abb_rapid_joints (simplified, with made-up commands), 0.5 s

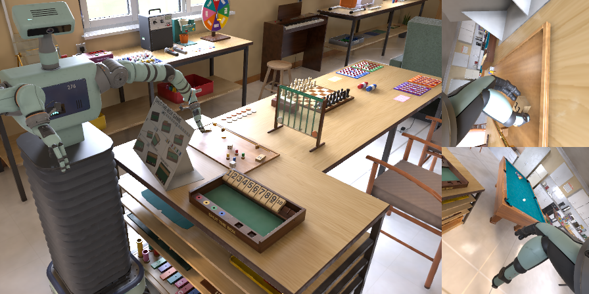R joints 94 74 -71 128 101 -95 107, 433 -173 382, 0 0 -100, 100 0 0, 81, tips 13 -10 103, 20 89 104, 5 90 105. L joints -12 81 -96 41 43 87 -23, 17 731 24, 23 34 -91, -83 55 0, 37, tips 12 -15 105, 20 -64 105, 5 -64 106. Torso joints 334. Base. Camera 1443 -459 973, -63 59 -50, 68 73 1
T_ROB_R: MoveAbsJ [93.9,74.5,-71.1,128.4,101.0,-95.3,106.9], v10, fine, tool0;
T_ROB_R: g_MoveTo 80.6;
T_ROB_R: Set_thumb [12.6,-10.4,103.3];
T_ROB_R: Set_index [19.9,88.9,104.3];
T_ROB_R: Set_middle [5.3,89.6,105.3];
T_ROB_L: MoveAbsJ [-11.7,80.6,-96.2,41.1,42.5,86.7,-23.3], v10, fine, tool0;
T_ROB_L: g_MoveTo 37.2;
T_ROB_L: Set_thumb [12.2,-14.5,104.7];
T_ROB_L: Set_index [20.4,-64.4,105.4];
T_ROB_L: Set_middle [5.5,-64.3,105.6];
Set_torso [334.3];
Set_base [0.0,0.0,0.0];

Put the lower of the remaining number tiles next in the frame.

T_ROB_R: MoveAbsJ [93.9,74.4,-71.1,128.4,101.0,-95.4,107.1], v10, fine, tool0;
T_ROB_R: Set_thumb [12.6,-10.3,103.3];
T_ROB_R: Set_index [20.0,88.9,104.3];
T_ROB_R: Set_middle [5.4,89.6,105.3];
T_ROB_L: MoveAbsJ [-11.5,79.8,-96.3,40.1,42.5,86.2,-22.3], v10, fine, tool0;
T_ROB_L: g_MoveTo 26.5;
T_ROB_L: Set_thumb [13.2,-21.5,104.7];
T_ROB_L: Set_index [20.3,-59.3,105.3];
T_ROB_L: Set_middle [5.5,-58.3,105.5];
Set_base [-0.2,0.0,0.0];
